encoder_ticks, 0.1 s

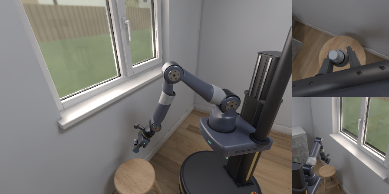R joints 4 62 95 0 -17 0, 615 -42 675, 64 -5 -76, -7 -100 0, 35. Torso joints 416. Camera 569 665 1395, -7 -89 -45, -99 12 -8
2098,2755,3127,2047,1851,2046,35,416

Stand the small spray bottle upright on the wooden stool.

2078,2847,3051,2042,1836,2047,30,416
